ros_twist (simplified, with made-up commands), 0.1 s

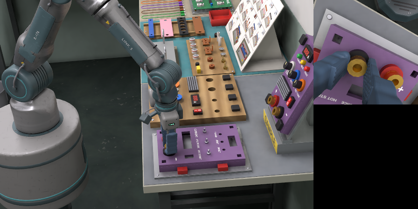R 389 -329 860, 1 8 -100, 12 99 8, 25. Base. Camera 1 -1546 1827, 24 81 -54, 94 -33 -7

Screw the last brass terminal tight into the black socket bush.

twist: {linear: {x: 0.022, y: -0.022, z: 0.000}, angular: {x: -0.02, y: -0.01, z: -2.05}}
gripper: {position: 0.014}
cmd_vel: {linear: {x: 0.000, y: 0.000}, angular: {z: 0.00}}
